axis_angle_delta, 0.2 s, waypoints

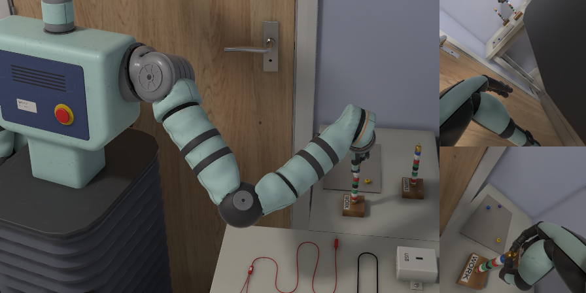R 243 -609 121, 0 0 -100, 100 -4 0, 3, tips 15 27 91, 16 48 91, 6 37 53. L 249 60 81, 0 0 -100, -42 91 0, 81, tips 13 10 103, 18 -89 104, 3 -90 105. Base. Camera -1062 -901 1102, 74 36 -57, 42 -91 -4

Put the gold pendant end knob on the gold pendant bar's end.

right position: 0.0 0.0 -0.2; rotation: 0.01 0.00 -1.00 5.5; gripper: 0.0; thumb: 0.2 0.7 -0.3; index: 0.1 -0.8 -0.4; middle: 0.0 0.0 0.1
left position: 0.0 0.0 0.0; rotation: -0.49 -0.87 0.03 0.1; thumb: 0.0 0.0 0.0
base: 0.0 0.0 0.0
